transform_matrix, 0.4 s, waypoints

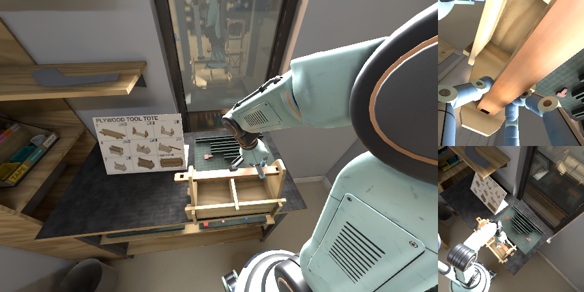R 311 -91 217, -13 -38 -92, 97 -25 -3, 22, tips 0 -34 146, -1 8 144, -12 8 142. Base. Camera 45 181 696, 65 -25 -72, -37 -93 0
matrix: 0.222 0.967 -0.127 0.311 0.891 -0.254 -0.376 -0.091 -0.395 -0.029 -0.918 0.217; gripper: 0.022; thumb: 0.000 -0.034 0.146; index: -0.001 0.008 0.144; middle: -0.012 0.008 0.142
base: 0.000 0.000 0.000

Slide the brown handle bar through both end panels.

matrix: 0.222 0.966 -0.130 0.307 0.891 -0.255 -0.376 -0.108 -0.397 -0.032 -0.917 0.216; gripper: 0.007; thumb: 0.000 -0.013 0.139; index: -0.009 -0.013 0.133; middle: -0.004 0.003 0.136
